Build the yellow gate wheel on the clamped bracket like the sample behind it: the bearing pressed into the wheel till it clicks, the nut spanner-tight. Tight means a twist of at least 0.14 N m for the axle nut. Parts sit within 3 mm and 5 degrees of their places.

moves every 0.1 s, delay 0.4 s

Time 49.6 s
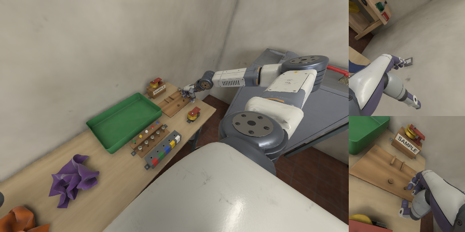C550 R525636396500600499433501574016t517524606i518567607m507543574r490540566l478539560e602552334 L346503215415491552552471580096t515512623i521394624m504394625r487393622l472396602e398576246 E453551

R497503513501502500500t500505499i500496499m500500498r500500499l500500498
Rt500501501i500502501m500500501r500500501l500500501
Rm500500501l500500501
hold
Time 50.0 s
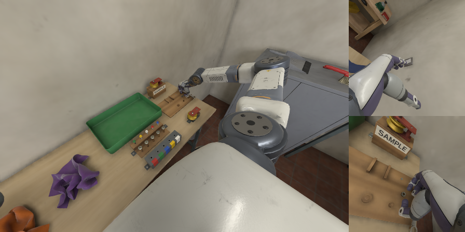C550 R518643418500600499440500580012t517526606i518564607m507543574r490540565l479539559e588558346 L346503215415491552552471580096t515512623i521394624m504394625r487393622l472396602e399576246 E453551

R500505500500495499500
R500513500499486499500
R500518500500482500500
R501518501500487501500
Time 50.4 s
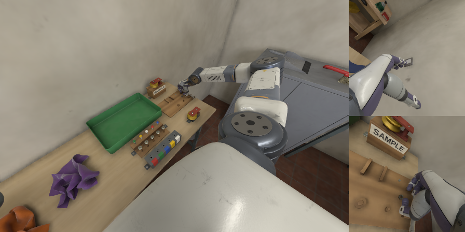C550 R518643420500600500441500581011t517528607i518566608m506543574r490540566l479539560e585559348 L346503215415491552552471580096t515512623i521394624m504394625r487393622l472396602e398576247 E453551

R500514501501494500500t500505500i500495500
R500508500
Ri500495500
Ri500495500
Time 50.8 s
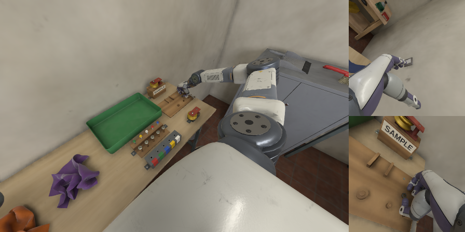C550 R518648420500600500428500569012t517528607i518566608m506543574r490540566l479539560e584560349 L346503215415491552552471580096t515512623i521394624m504394625r487393622l472396602e398576247 E453551

Rt500501499i500495500
Rt500500499i500499500
Ri500499499m500500499r500500499l500500499
Rt501503498i501497498m500500497r500500497l500500497
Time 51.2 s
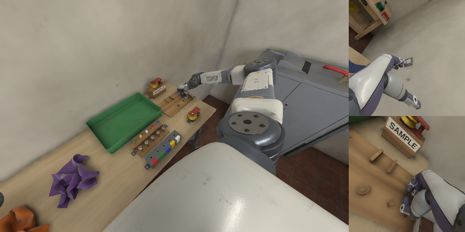C550 R518650420500600501426500567004t517533607i518561608m506543574r490540566l479539560e582562350 L346503215415491552552471580096t515512623i521394624m504394625r487393622l472396602e398576247 E453551

Rt501505497i501495497l501500497
Rt501504498m500500497r500500497
R500501500t500505498i501494498m500500497r500500497l501501498
Rm500500497r500500497l501500498
